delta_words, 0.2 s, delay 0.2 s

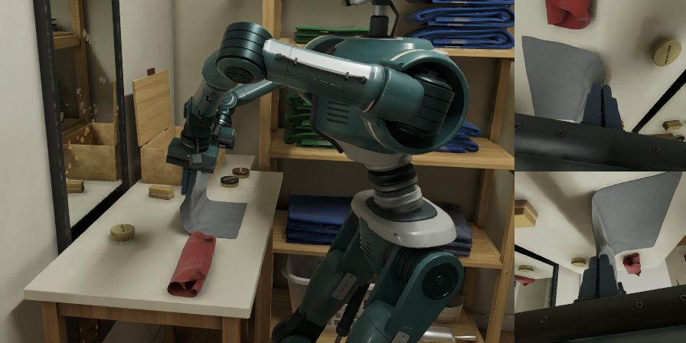R -132 431 1418, -22 73 -65, 97 11 -20, 2. L -159 425 1199, -19 95 23, -98 -21 6, 2. Base. Camera 542, 1 30 95, 100 -2 0

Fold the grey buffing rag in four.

R right 34 down 8 near 4 cw 4 tipleft 4 close 2 L right 34 down 9 near 4 tipaway 1 ccw 1 tipleft 7 close 2 B500500500
